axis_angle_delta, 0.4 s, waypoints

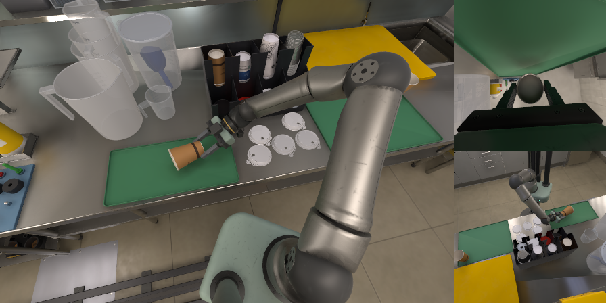R 295 389 70, -68 58 -44, -64 -76 -2, 56. Base. Head 20 60. Camera -5 173 671, 47 17 -87, 35 -94 0

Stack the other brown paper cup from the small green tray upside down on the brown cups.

position: 3.2 0.3 7.0; rotation: -0.33 -0.75 0.58 26.4; gripper: 5.1
base: 0.0 0.0 0.0
